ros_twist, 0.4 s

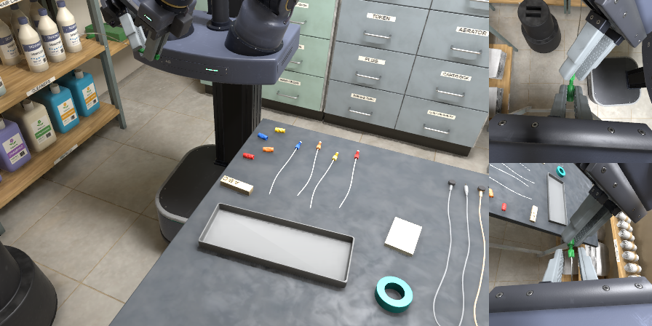R 464 42 1049, 56 62 -56, 70 1 71, 23. L 474 77 1050, -6 -47 -88, -99 13 0, 11. Camera 1110 507 1399, -71 -27 -65, -35 94 0

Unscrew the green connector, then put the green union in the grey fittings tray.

right_twist: {linear: {x: 0.012, y: 0.002, z: 0.007}, angular: {x: 0.28, y: 1.84, z: -0.29}}
right_gripper: {position: 0.023}
left_twist: {linear: {x: -0.001, y: 0.000, z: 0.000}, angular: {x: 0.00, y: 0.00, z: 0.00}}
left_gripper: {position: 0.000}
